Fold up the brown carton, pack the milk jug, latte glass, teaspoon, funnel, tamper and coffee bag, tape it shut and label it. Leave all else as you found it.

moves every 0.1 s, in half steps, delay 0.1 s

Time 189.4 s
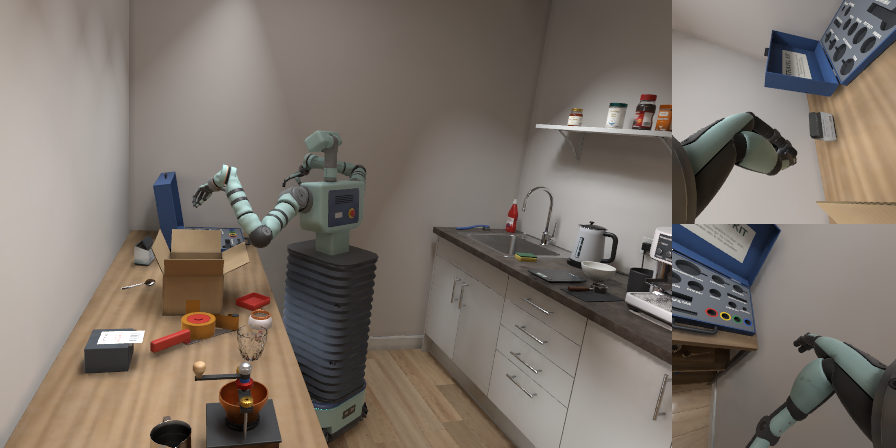C513 R450611933500600500413500550081t513469589i518610590m504610591e541579943 L367607741452586482564520426000t512464603i518458605m503460604e442630708

L531494425482524520500t501500499
L529504429484528516500e525532512
L527518433485532510500t500499499e521526510
L523534438487534502500m499500500e524516503
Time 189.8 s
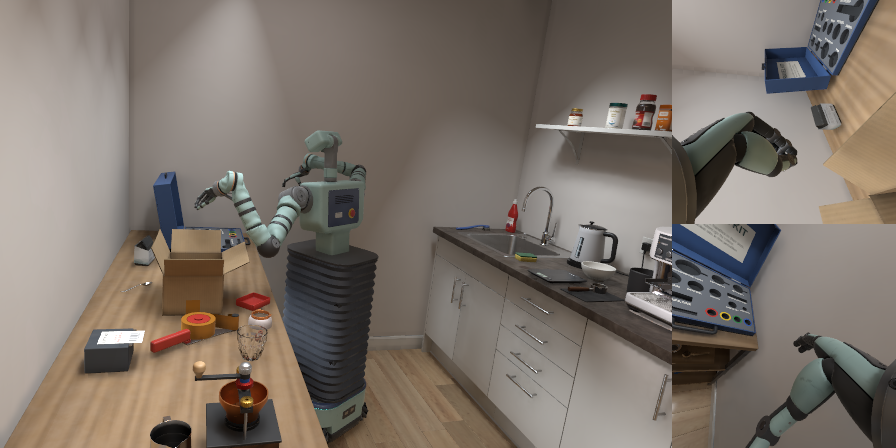C513 R450611933500600500413500550081t513469589i518610590m504610591e541579943 L373607726437576483545518413000t513465603i518457605m504459605e449637711

L521544442488532493500e525500495
L520546445489530488500e524484486
L519544446491528484500e521470478
L517544447494526477500e516460474
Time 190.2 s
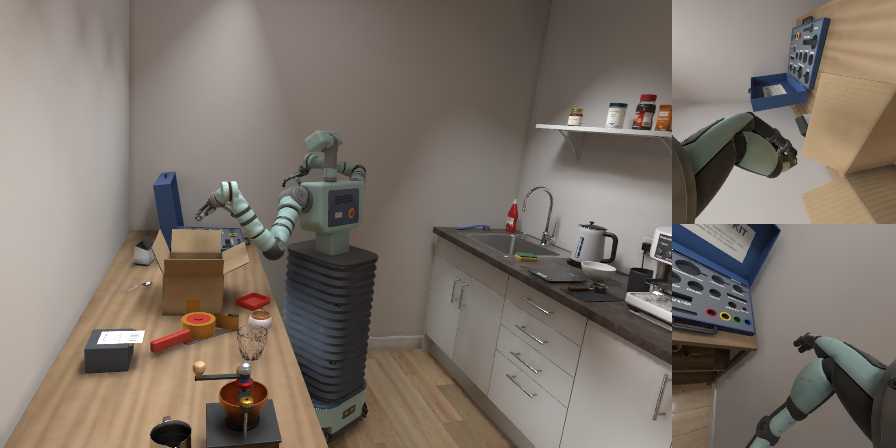C513 R450611933500600500413500550081t513469589i518610590m504610591e541579943 L377617713438578493523509403000t512465603i518458605m503460605e454635708

L517542450495522472500e511452473
L516540453496516469500
L516538455496512466500t501497500
L512536458496508466500
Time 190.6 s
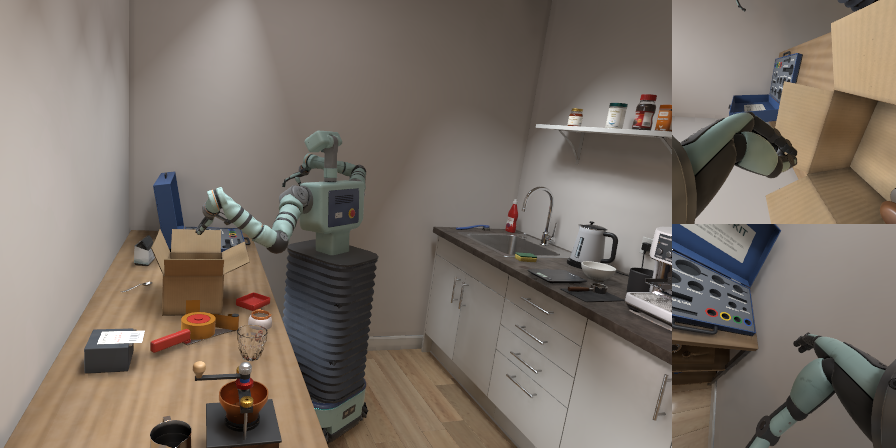C513 R450611933500600500413500550081t513469589i518610590m504610591e541579943 L380627703453588499509504401000t512465603i518458605m503460605e456627704

L512534460499504467500
L511534463498500465500
L510534464498496465500
L508530470499494470500
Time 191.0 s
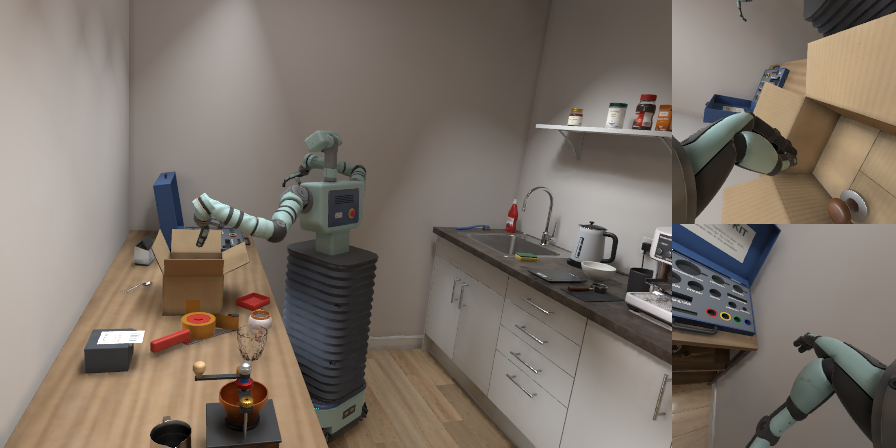C513 R450611933500600500413500550081t513469589i518610590m504610591e541579943 L384637693481598500506502400000t513465604i518457605m503459605e451613700

L509524477499492474500
L507516485500494483500t500499499
L505508489498496489500
hold
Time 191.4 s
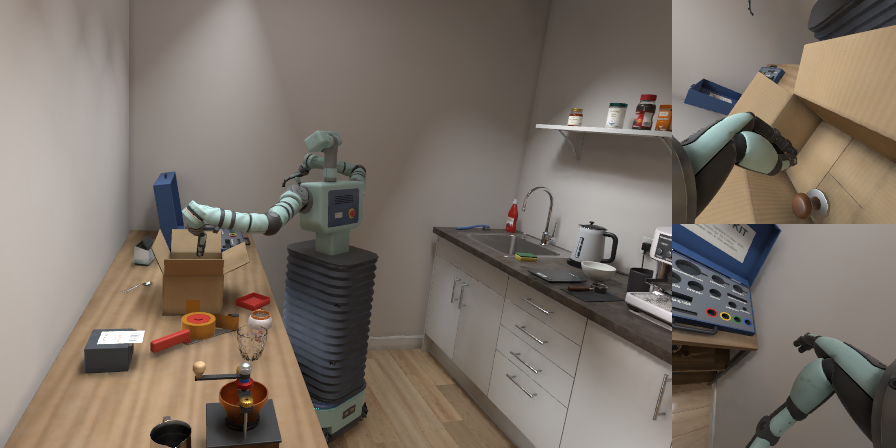C513 R450611933500600500413500550081t513469589i518610590m504610591e541579943 L386643689499600501511501401000t512465604i518457605m503459605e447609700

Lt501498500
L503496501500500500500
hold
hold
L500466507500484500500
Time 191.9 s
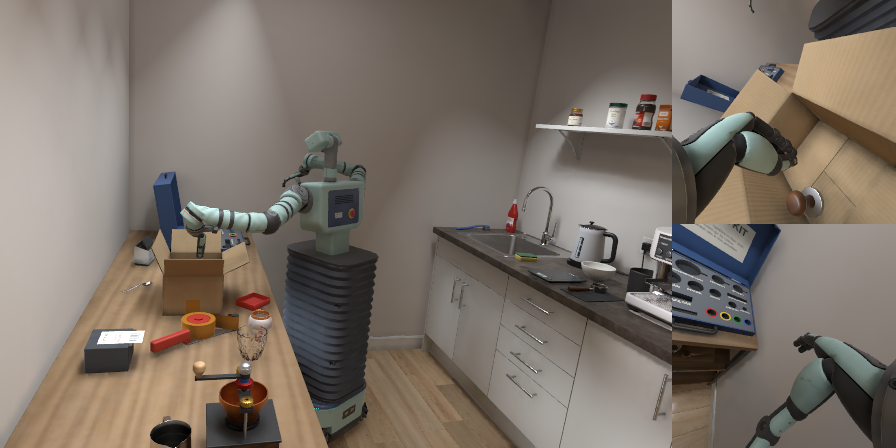C513 R450611933500600500413500550081t513469589i518610590m504610591e541579943 L386643688500600500512500401000t513465604i518457605m503459605e447608700

L497436514500470500500t500511502i500489502m499487503
L496428519501466502500t500534502i502466502m498463503e526482492
L493428525501464502500t500546497i501456498m500452498e519496496
L488428532500464500500t500539495i499461494e511498498
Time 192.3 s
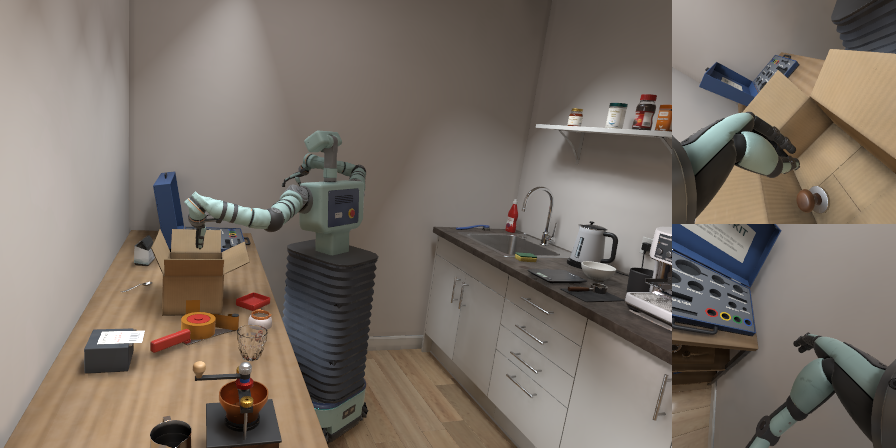C513 R450611933500600500413500550081t513469589i518610590m504610591e541579943 L384631691500600500533500406036t513484607i519436608m502436609e452605699

L484430540500464500500t500525493i498477493m502481495e504502499
L481432550501464502500t502511496m501490497e497502499
L478432556503464501500t501504498m501494498e496496501
L475432563503464501500t500501499e485498503
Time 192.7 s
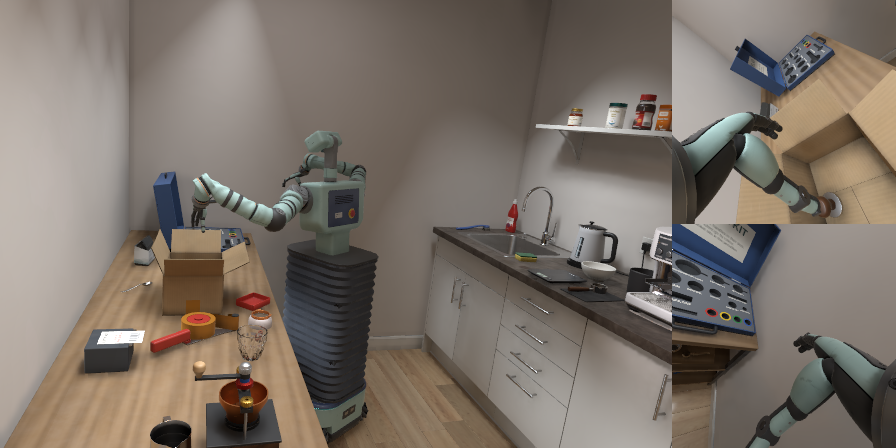C513 R450611933500600500413500550081t513469589i518610590m504610591e541579943 L380616701500600499558499418081t514516601i518406601m503407603e452604699

L476438565501466502500e478492503
L487462541500480500500
L496486512
hold
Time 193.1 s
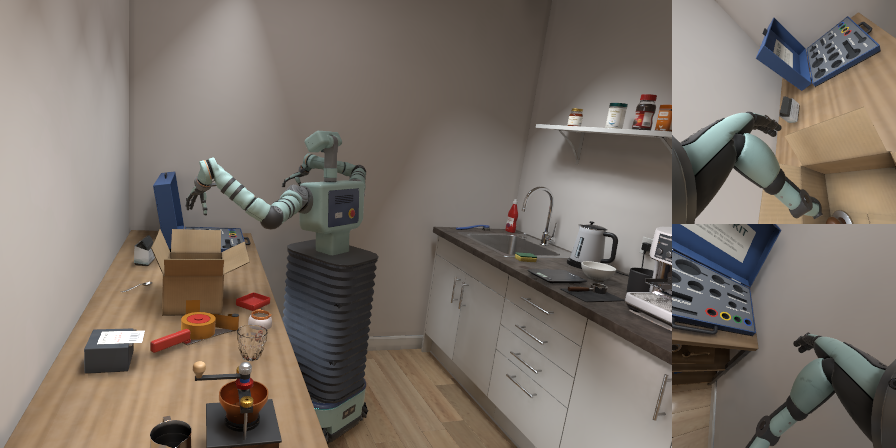C513 R450611934500600500413500550081t513469589i518610590m504610591e541579943 L375606712500600499573499431081t513516600i517405601m504404602e449602699

hold
L506498498501500502500
hold
L502498503
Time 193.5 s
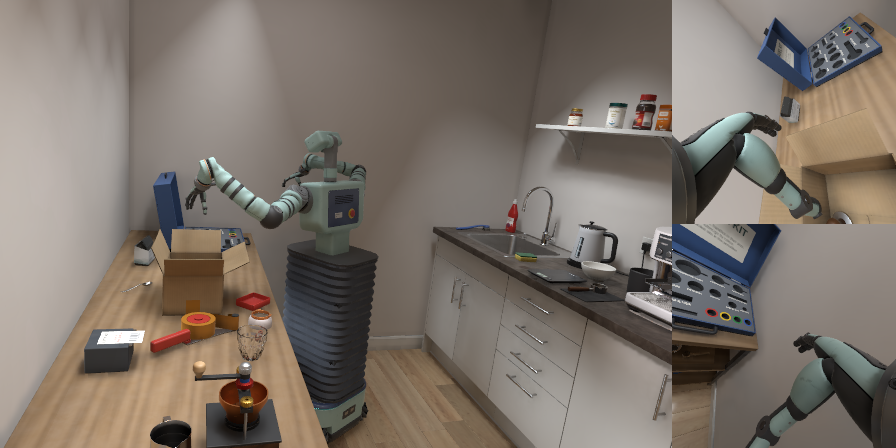C513 R450611933500600500413500550081t513469589i518610590m504610591e541579943 L375606711500600500573500431081t513516600i517405601m504404602e449603699

L495502511502502499500
L485512527505502497500
L474524547508504494500e470518509
Re500498500 L465534565509506492500e457528515
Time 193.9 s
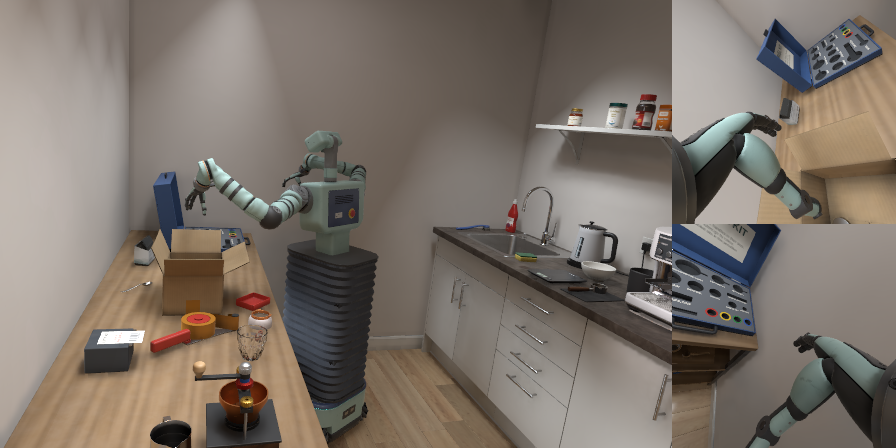C513 R450611933500600500413500550081t513469589i518610590m504610591e541579943 L372608716502600503572501430081t513516600i517405601m504404602e446605700

L458538587510506490500e449528521
L455538608510508490500e437532529
L456536630509510489500e430530536
L460532646508512490500e425522542
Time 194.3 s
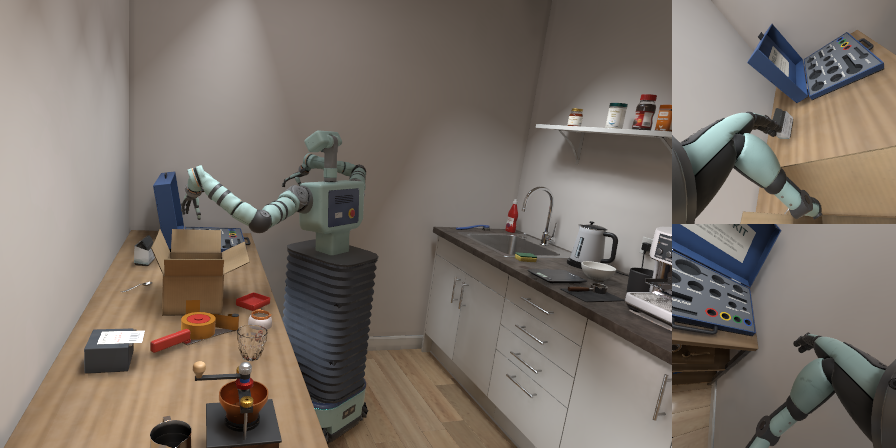C513 R450611933500600500413500550081t513469589i518610590m504610591e541579943 L362618737510599509568500426081t513516600i517405601m504404602e432611706

L465522657505514494500e422516549
L475512665504514495500e419506555
L486504667501512497500e421494559
L496496660498510501500e427484560
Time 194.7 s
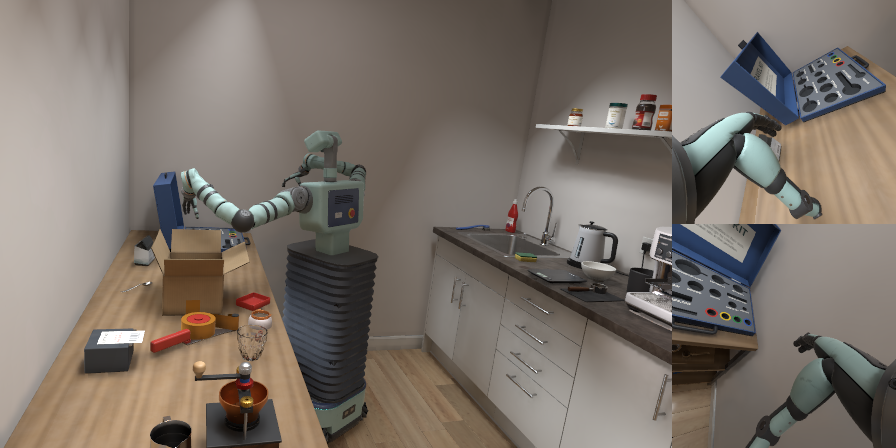C513 R450611933500600500413500550081t513469589i518610590m504610591e542578943 L354623773518598510560497420081t513516600i517405601m504404602e413611718

L507490648496508505500e433476561
L513484632496506508500e442464557
L516482615496502508500e453454549
L517480595495498511500e461452546
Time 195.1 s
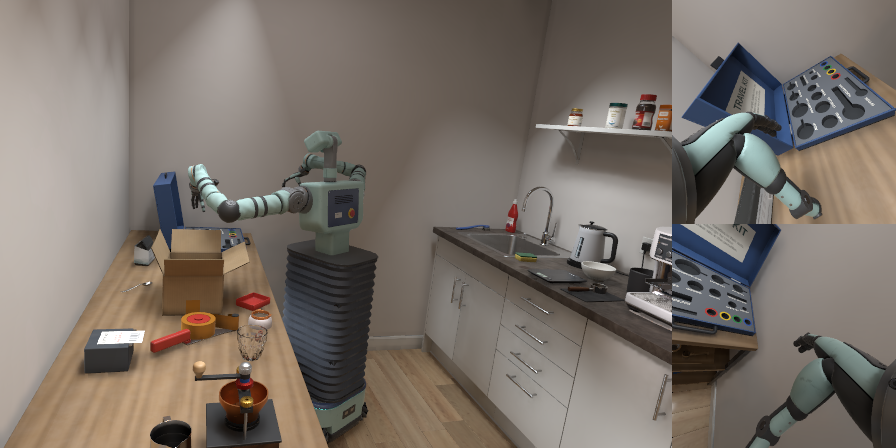C513 R450611933500600500413500550081t513469589i518610590m504610591e542579943 L354622801516599505555495417081t513516600i517405601m504404602e403605727

L514480577496496512500e473450535
L512482560498496511500e480448531
L509482545498494511500e486454522
L506484530500492510500e494460516
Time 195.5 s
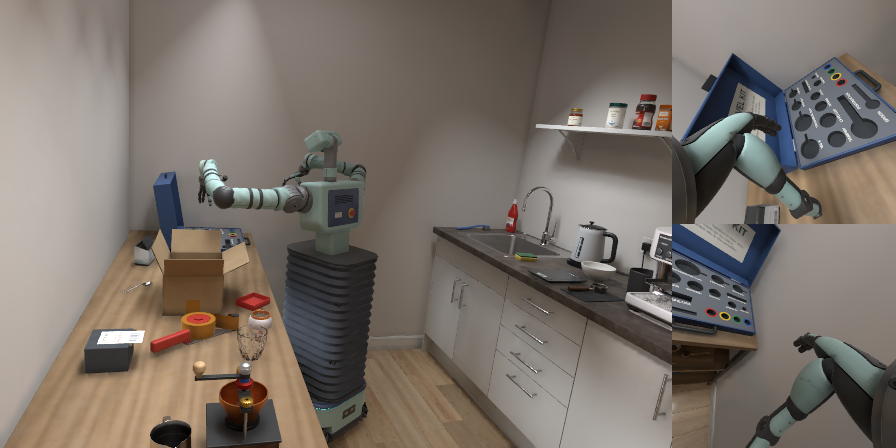C513 R450611933500600500413500550081t513469589i518610590m504610591e542579943 L356618820508600500558495419081t513516600i517405601m504404602e395591736

L504486519501492509500e500462507
L502488513501494509500e500470507
L503488508502494506500e500476507
L502490503502496503500e501484504
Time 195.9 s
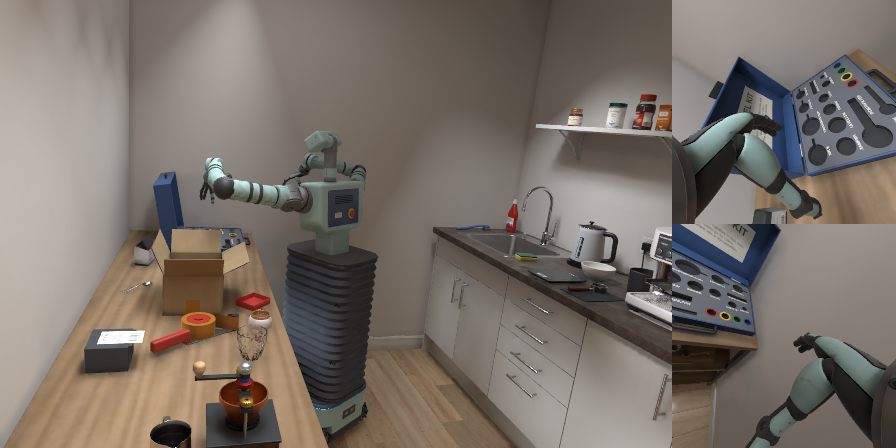C513 R450611933500600500413500550081t513469589i518610590m504610591e542579943 L356616824501600499563499422081t513516600i517405601m504404602e396583738

L501494502501498502500e499492503
Le498498504
hold
hold
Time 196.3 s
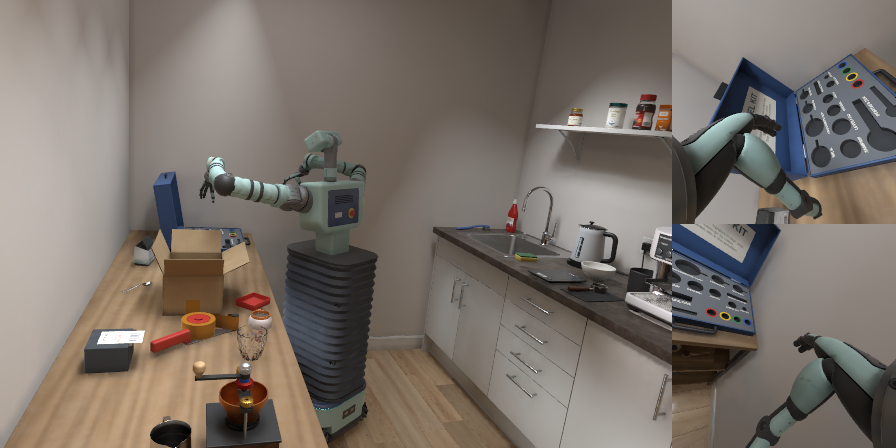C513 R450611933500600500413500550081t513469589i518610590m504610591e542578943 L356616825500600500564500423081t513516600i517405601m504404602e396582738

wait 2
R503498498
R503502498497498499500e501516504
R506504498496496501500e502526506
R509506499493494500500e504526502 L502496499
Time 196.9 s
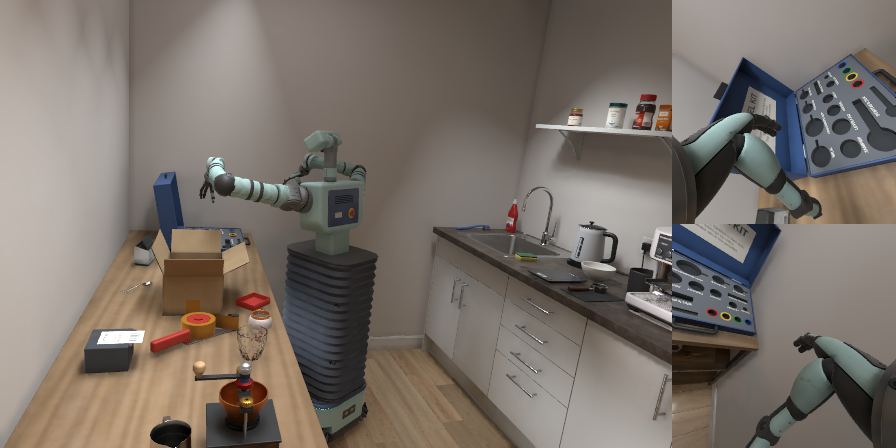C513 R450611933500600499413501549081t513469589i518610590m504610591e542580943 L356616825500600500564500423081t513516600i517405601m504404602e396582738

R512510497493492500500e509530503
R518512498491492501500e512544504
R522512500489492502500e518548502
R525514505488490503500e522554500
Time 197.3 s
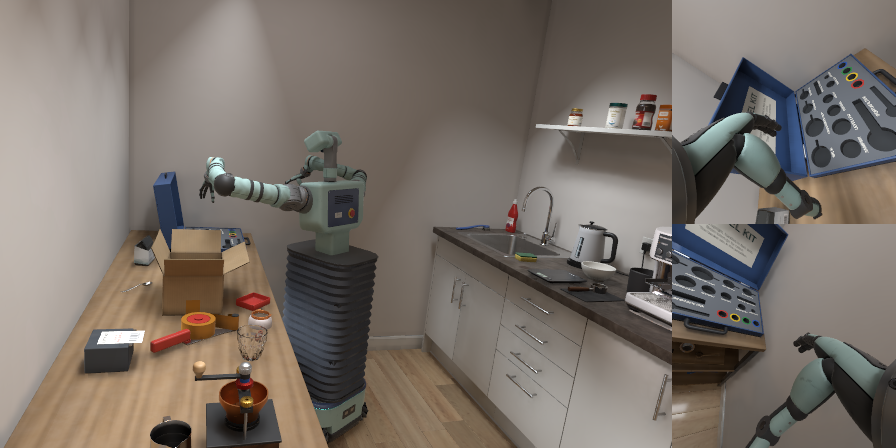C513 R453614933500600492410503544081t513469589i518610590m504610591e545589944 L356615825500600500564500423081t513516600i517405601m504404602e396582738

R533516509486490505500e527560496
R542516515486494505500e533562492
R552514520487496506500e543560485
R563514525487496506500e551560479
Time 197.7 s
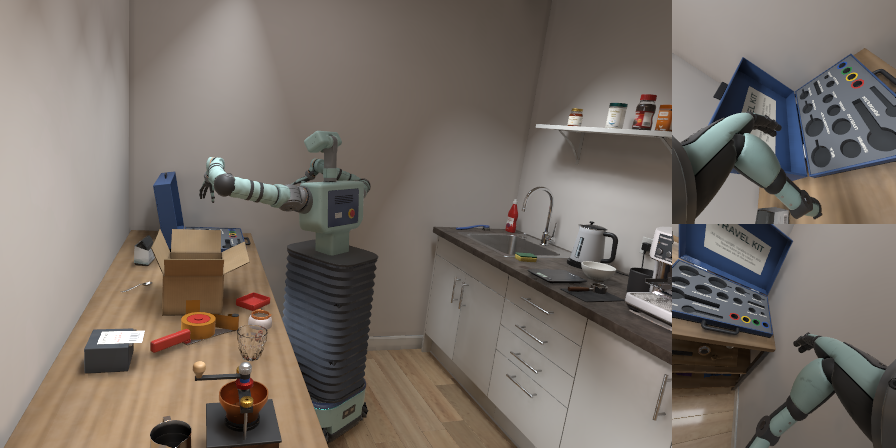C513 R461618935497598482407504538081t513469589i518610590m504610591e554603942 L356615825500600500564500423081t513516600i517405601m504404602e396582738

R572516531490498507500e557556473
R583514536495502506500e564552466
R594512538496504505500e571544459
R603508536498506504500e577530452
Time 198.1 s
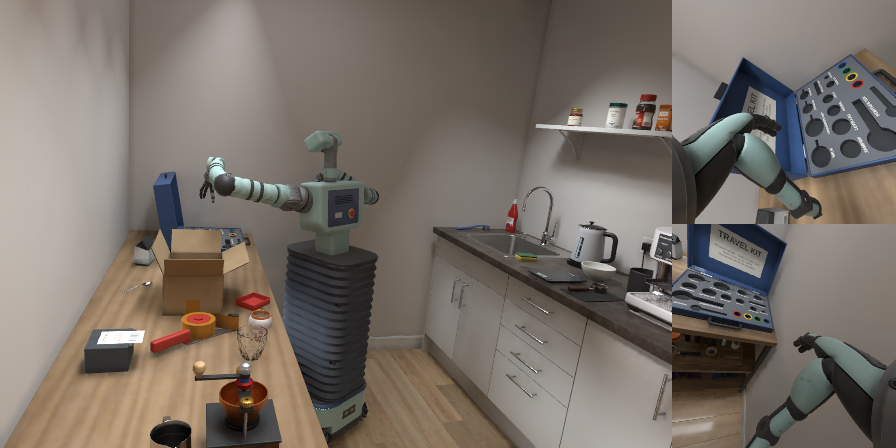C513 R477621943491596475407501537081t513469589i518610590m504610591e569615934 L356615825500600500564500423081t513516600i517405601m504404602e396582738

R610504534502508503500e578520447
R615500530507508500500e575510444
R617494526509508496500e573496443
R615486519511508495500e569486441
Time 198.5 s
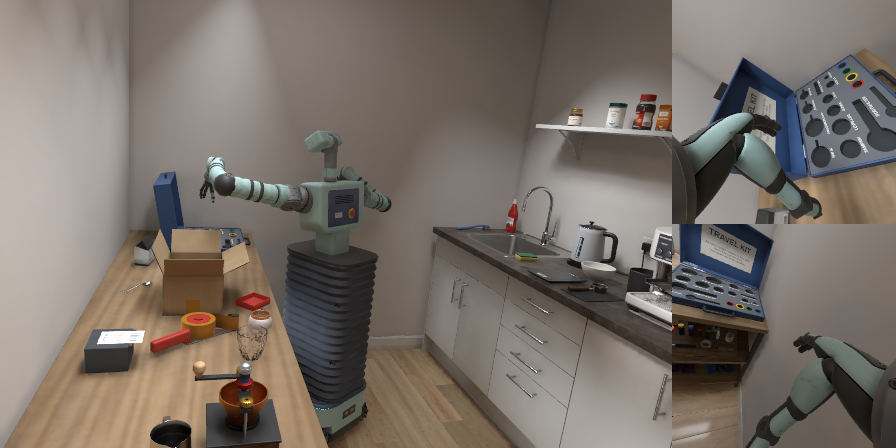C513 R499623950487596477409497542081t513469589i518610590m504610591e583618924 L356615825500600500564500423081t513516600i517405601m504404602e396582738

R610482512512508492500e564476442
R604476506513508491500e558470443
R593472502512506489500e548466450
R581470498512504489500e538462457
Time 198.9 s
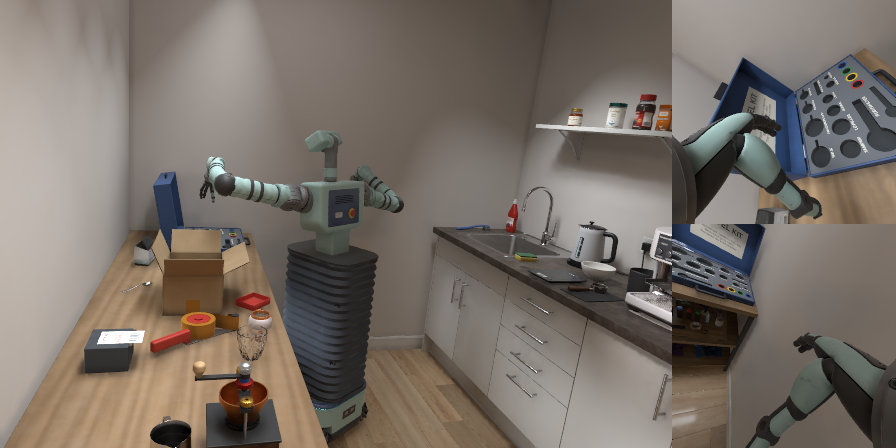C513 R523619954489599487412496548081t513469589i518610590m504610591e598615911 L356616825500600500564500423081t513516600i517405601m504404602e396582738

R568470497512504489500e532466461
R556472493512502489500e527468465
R543474492508502490500e519472475
R532480493504502492500e513478484
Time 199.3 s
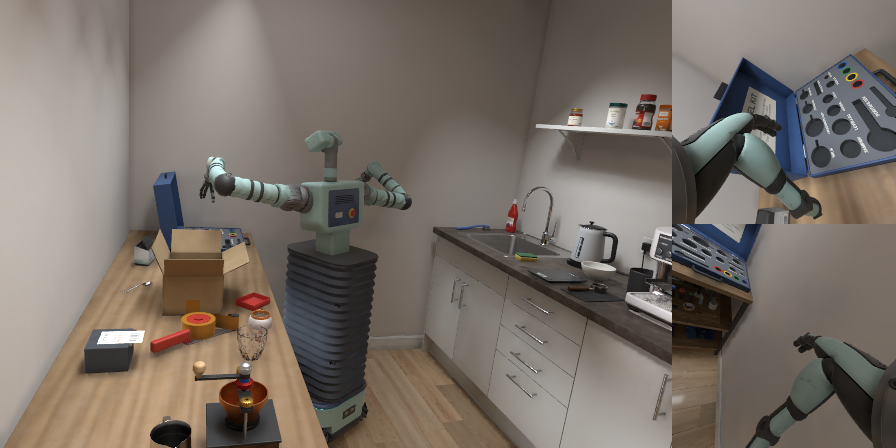C513 R541612954497600498413499550081t513469589i518610590m504610591e606606900 L356615825500600500564500423081t513516600i517405601m504404602e396582738

R519486496504500495500e509488492
R509492499e503496493
Re500498500
hold
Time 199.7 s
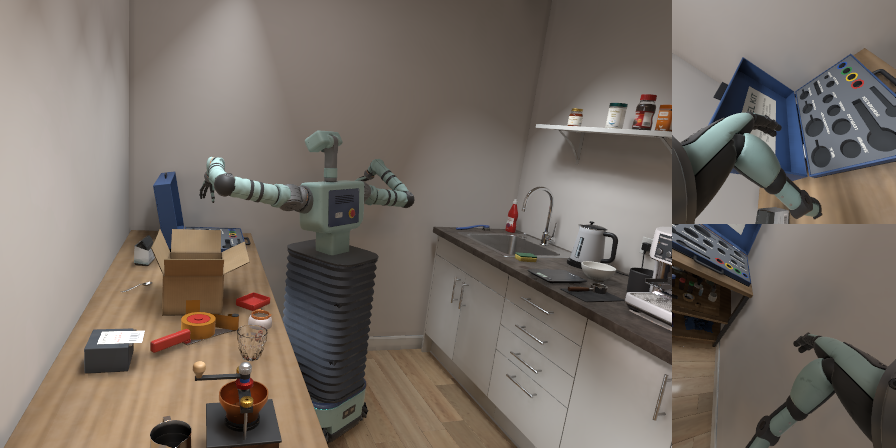C513 R544611954500600500414500550081t513469589i518610590m504610591e607604899 L356616825500600500564500423081t513516600i517405601m504404602e396582738

hold
hold
B500500505
B499500512
B498500520
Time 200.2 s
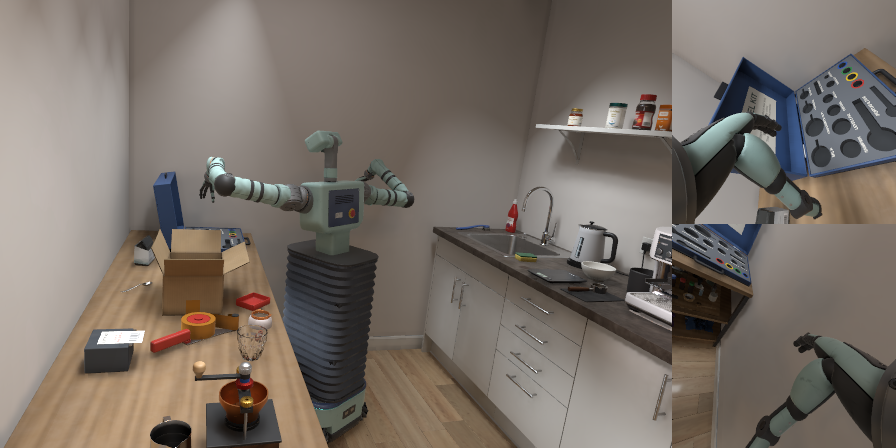C513 R543611954500600500413500549081t513469589i518610590m504610591e606604901 L356615823500600500565500424081t513516600i517405601m504404602e397582736

B497500528
B497500535
B497500542
B496499549
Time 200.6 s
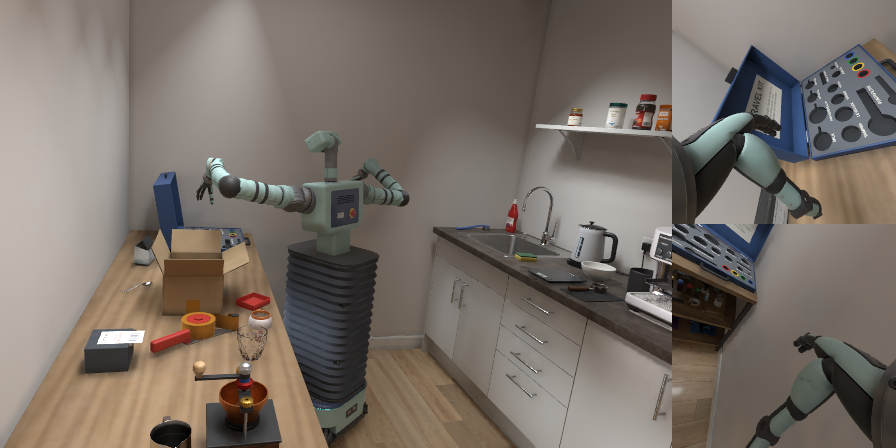C513 R533610956500600500409500542081t513469589i518610590m504610591e600604907 L357615811500600500570500429081t513516600i517405601m504404602e404582727

B495499556
B495500561
B495500565
B494499570
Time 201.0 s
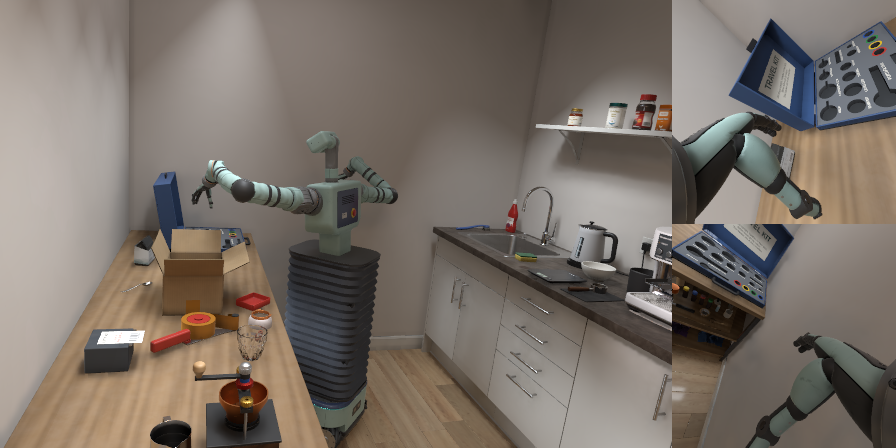C513 R506611957500600500403500524081t513469589i518610590m504610591e580604924 L362615780500600500583500444081t513516600i517405601m504404602e428582705

B494499574
B494499577
B493499578
B493499580
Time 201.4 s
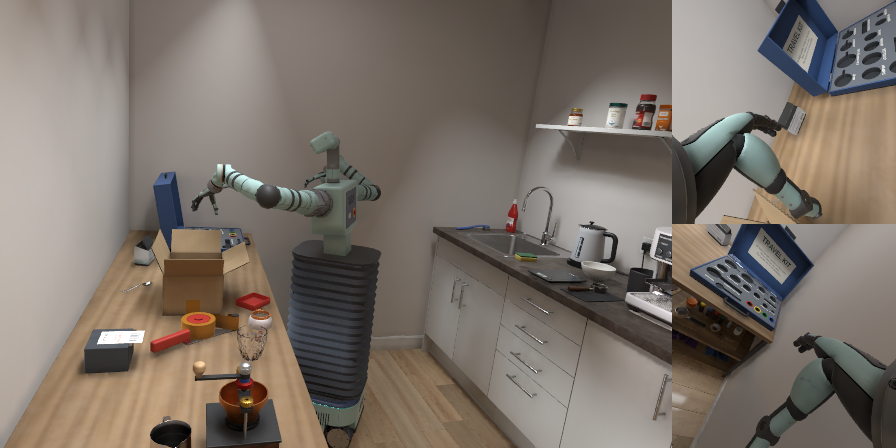C513 R476611951500600500400500501081t513469589i518610590m504610591e554604936 L377615746500600500594500465081t513516600i517405601m504404602e458582688

B493500581
B493500580
B493499579
B494499577
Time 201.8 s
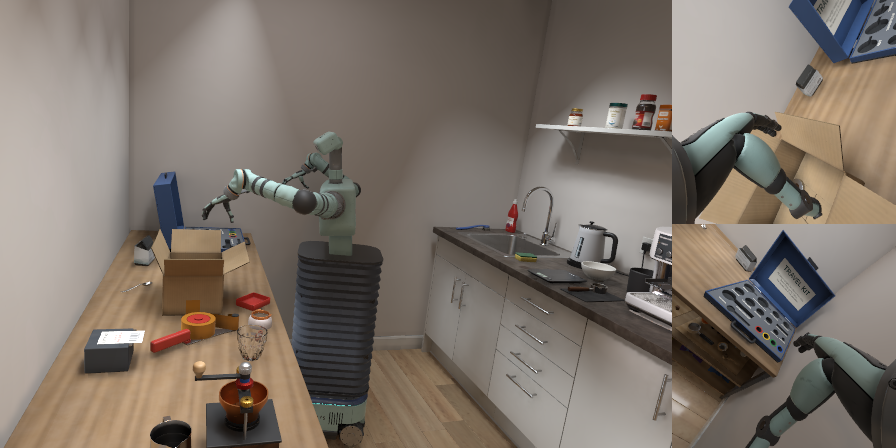C513 R445610937500600500403500476081t513469589i518610590m504610591e525604943 L400616714500600500599500489081t513516600i517405601m504404602e494582678

B494499574
B494499571
B494499567
B495500562
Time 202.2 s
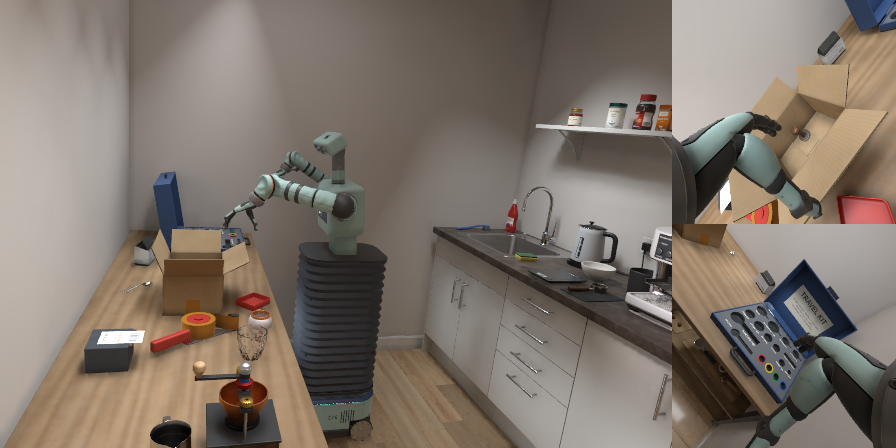C513 R421611919501600500411500454081t513469589i518610590m504610591e498604942 L428615691500600500599500512081t513516600i517405601m504404602e527582677

B496500556
B496500550
B496499544
B497499537
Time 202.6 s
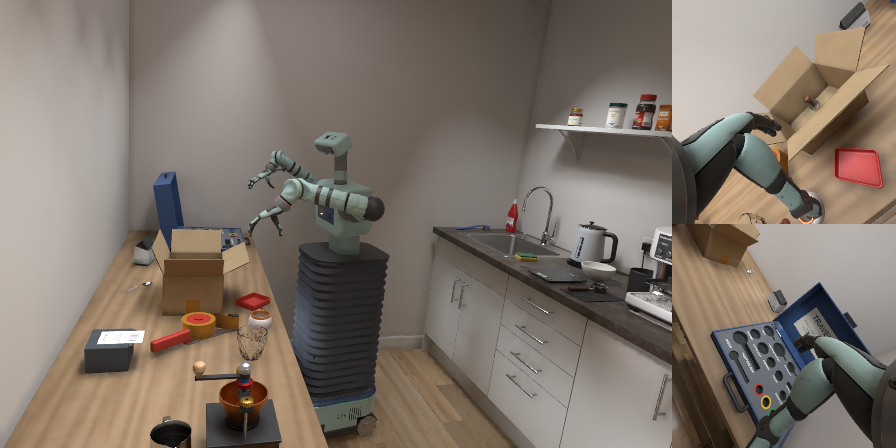C513 R406611901500600500420500440081t513469589i518610590m504610591e480604938 L452616678500600500596500529081t513516600i517405601m504404602e550582681

B497500530
B498500522
B499500514
B500500507
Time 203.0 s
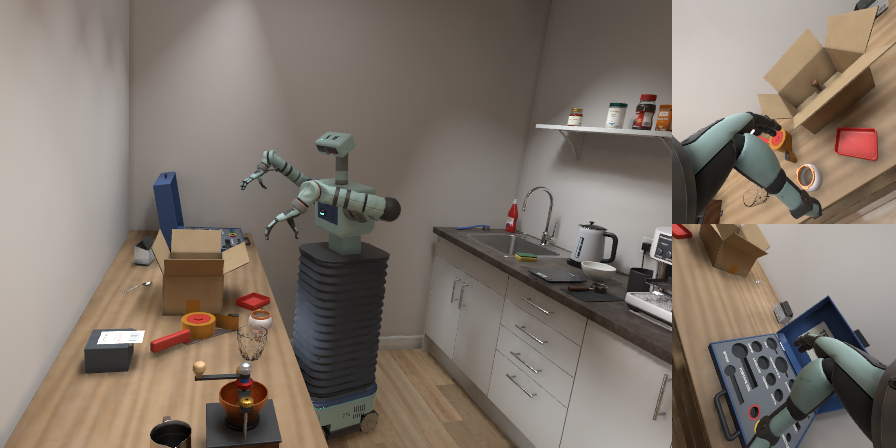C513 R400610892500600500425500433081t513469589i518610590m504610591e471604935 L465615674500600500593500537081t513516600i517405601m504404602e560582684

B500500505
B501499509
B502497517
B504496525
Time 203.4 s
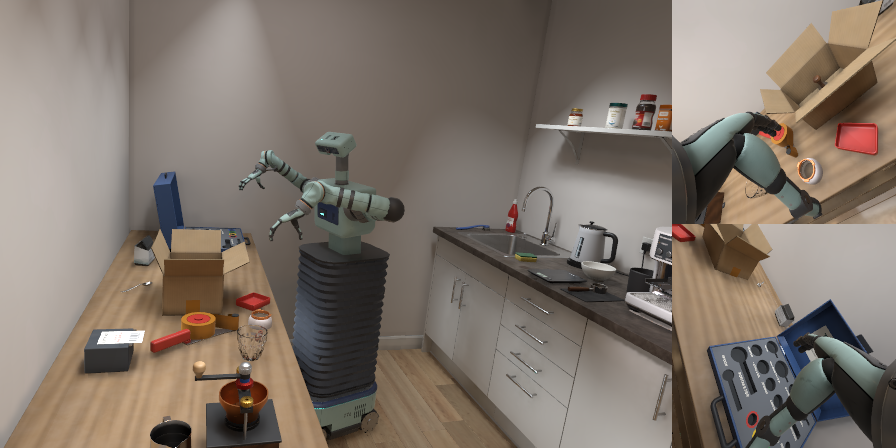C513 R398610889500600500427500431081t513469589i518610590m504610591e467604934 L468615672500600500592500539081t513516600i517405601m504404602e563582686

B505496533
B505495540
B506493547
B507493553
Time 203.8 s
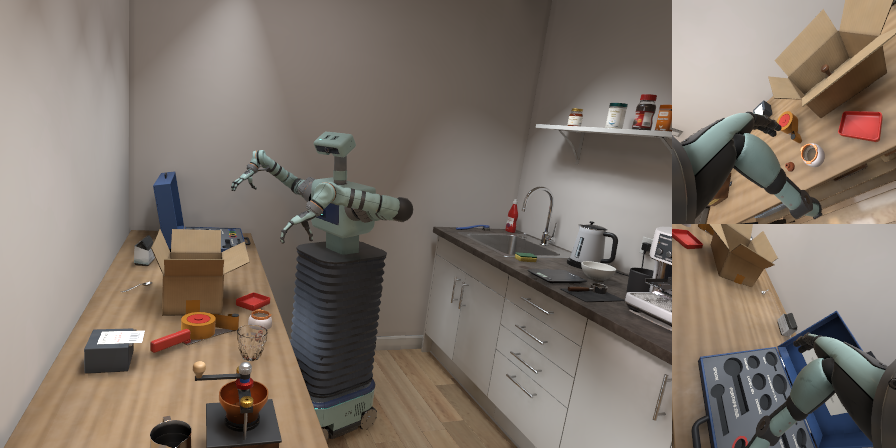C513 R387611875500600500435500424081t513469589i518610590m504610591e449604927 L481616668500600500587500549081t513516600i517405601m504404602e575582692

B508492559
B509491564
B510491569
B510491573
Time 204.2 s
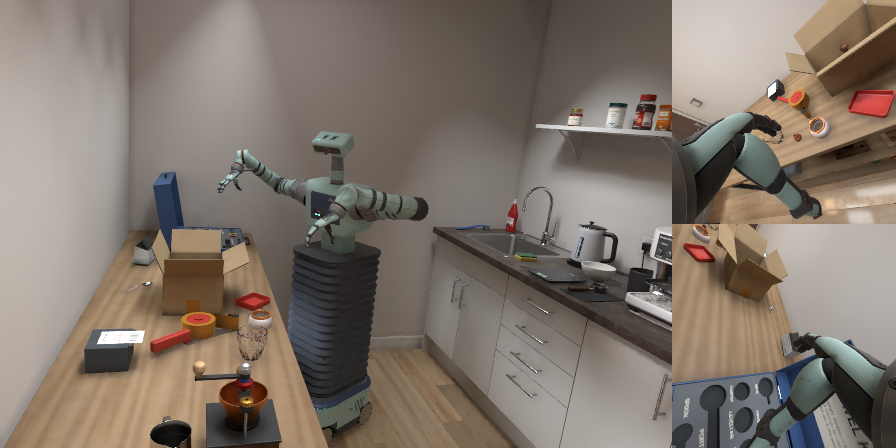C513 R373611850500600500451500413081t513469589i518610590m504610591e423604911 L504615664500600500576500565081t513516600i517405601m504404602e593582706

B510490576
B511490578
B511490580
B511490581
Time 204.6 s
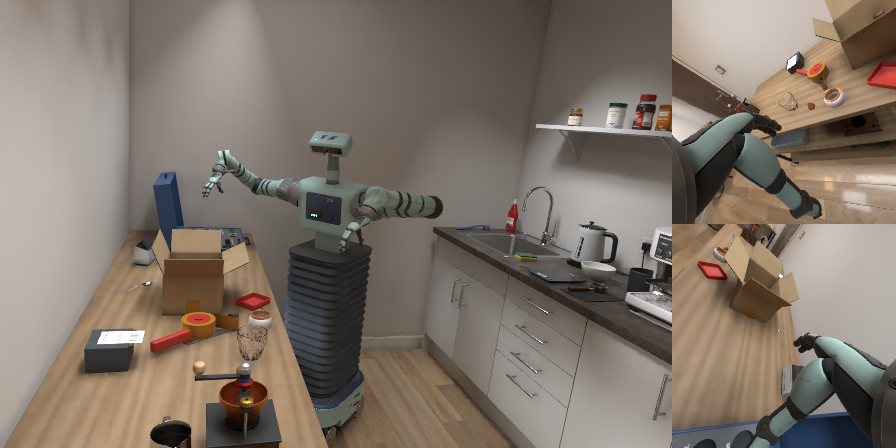C513 R362611814500600500473500404081t513469589i518610590m504610591e396604885 L534615665500600500559500581081t513516600i517405601m504404602e611582728

B511489580
B511489579
B511490578
B510491575
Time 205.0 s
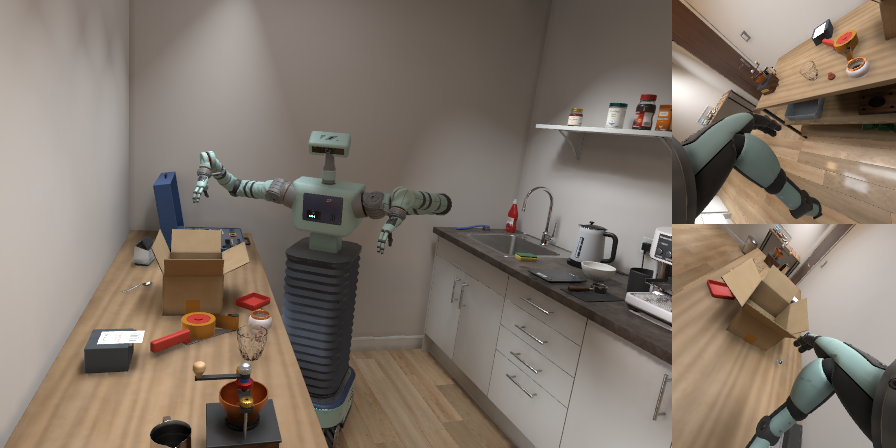C513 R360611775500600500498500400081t513469589i518610590m504610591e376604853 L564615673500600500537500593081t513516600i517405601m504404602e622582753

B510491572
B510491568
B509491563
B507492558
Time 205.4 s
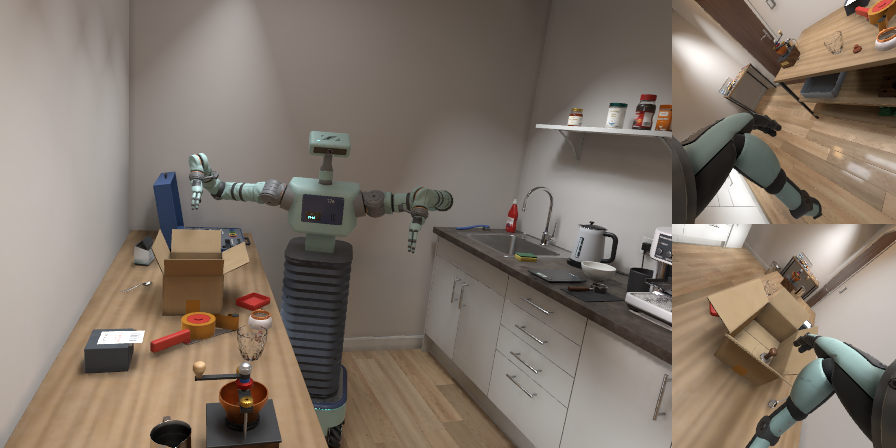C513 R366611745500600500517500402081t513469589i518610590m504610591e367604829 L586615685500600500518500598081t513516600i517405601m504404602e627582771

B507493553
B506494546
B505495539
B504496532
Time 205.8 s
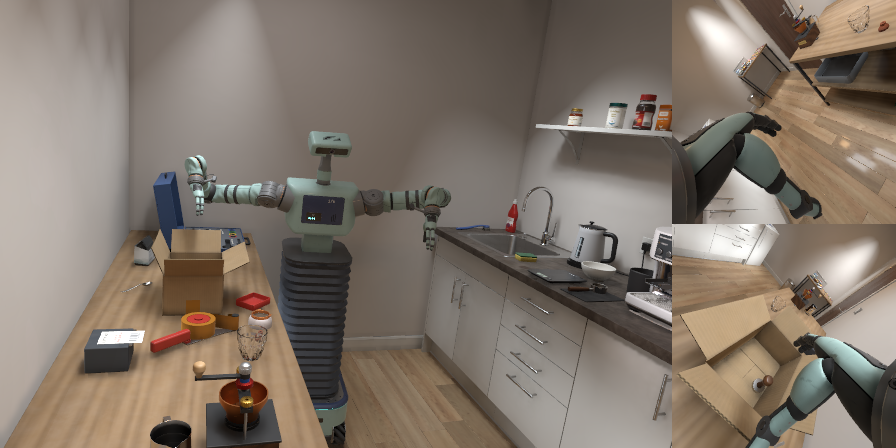C513 R376611719500600500535500406081t513469589i518610590m504610591e362604800 L603615700500600500500500600081t513516600i517405601m504404602e628582794

B504497524
B502498516
B501499509
hold
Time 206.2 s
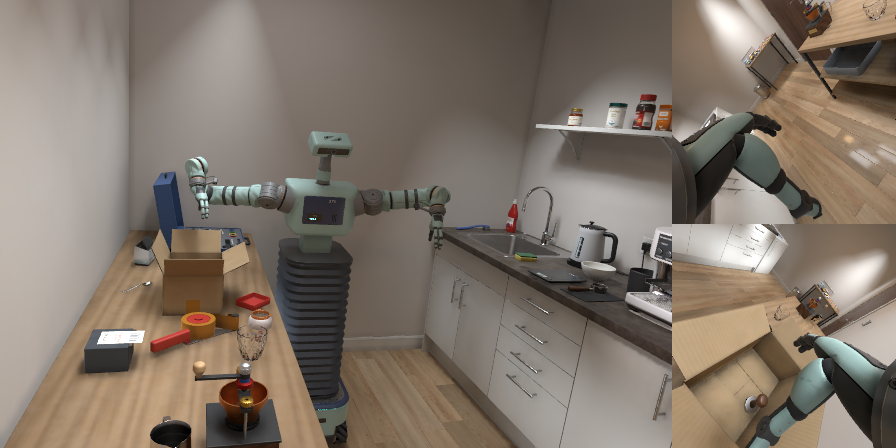C513 R381611710500600501541500409081t513469589i518610590m504610591e361604791 L609616706500600500493500600081t513516600i517405601m504404602e627582800

hold
hold
hold
R462498519498494501500t500503502i500498502m500498502
